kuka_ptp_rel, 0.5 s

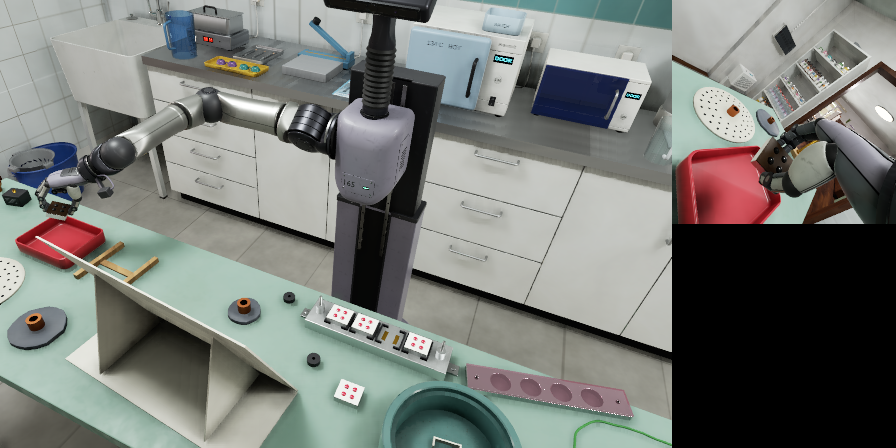R joints 146 86 32 88 39 59 -108, 503 -586 126, 22 -31 -93, 54 -75 37, 35, tips 13 14 104, 20 61 105, 6 61 105, -8 36 47. Torso joints 728. Base. Camera 1025 318 765, -74 -30 -61, -42 91 5

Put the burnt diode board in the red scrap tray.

PTP_REL {A1 -10.96, A2 -10.97, A3 -1.51, A4 -16.08, A5 29.16, A6 -7.11, A7 -10.80}
GRIP(20.4)
